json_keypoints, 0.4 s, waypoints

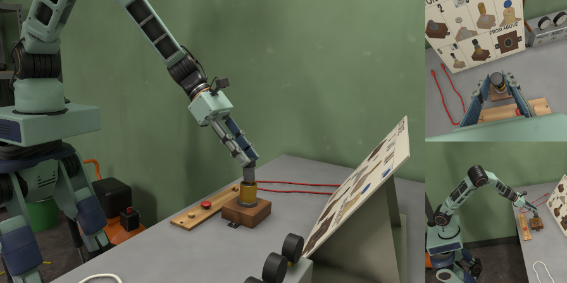R 655 97 160, 72 -9 -69, -11 -99 1, 35. Camera 926 -613 389, -44 86 -25, 88 47 4
{"arm": {"points": [568.6, 108.0, 242.7, 657.6, 124.3, 159.2, 651.4, 69.9, 160.0]}}

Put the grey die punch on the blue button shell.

{"arm": {"points": [567.7, 108.0, 237.7, 656.3, 119.8, 154.5, 651.2, 74.5, 155.1]}}
